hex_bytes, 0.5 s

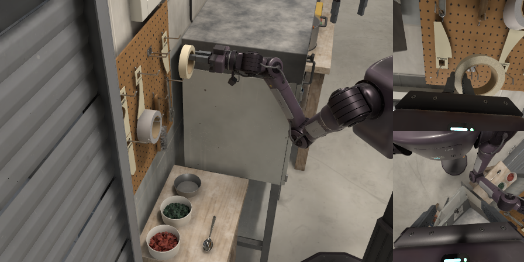R 494 607 1362, 0 100 0, -87 0 -49, 110. L -16 748 1350, -96 0 27, -27 0 -96, 16. Camera 1422, 0 63 78, 100 0 0

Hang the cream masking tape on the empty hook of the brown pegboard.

8008008008008008000006B987A9B4800800800FFF
